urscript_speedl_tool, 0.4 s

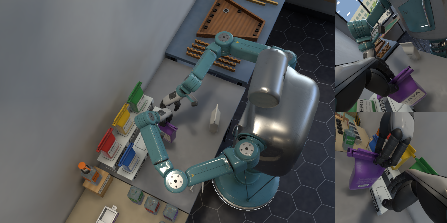R -73 1438 739, -2 100 -6, -99 -3 -11, 28, tips 15 26 124, 21 69 126, 5 68 125. L -96 1390 644, 0 100 0, -59 0 -81, 11, tips 15 -35 124, 21 -60 125, 4 -61 125. Base. Camera 1641, -6 89 45, 100 6 0

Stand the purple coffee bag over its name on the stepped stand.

speedl(in_tool([0.000, 0.000, 0.000, 0.00, 0.00, 0.00]), a=5) # right
rq_move(182) # right
set_thumb([0.000, 0.000, 0.000]) # right
set_index([0.000, 0.000, 0.000]) # right
set_middle([0.000, 0.000, 0.000]) # right
speedl(in_tool([-0.042, 0.036, -0.016, 0.00, 0.00, -0.73]), a=5) # left
rq_move(255) # left
set_thumb([0.000, 0.000, 0.000]) # left
set_index([0.000, 0.000, 0.000]) # left
set_middle([0.000, 0.000, 0.000]) # left
set_base([0.000, 0.000, 0.000])
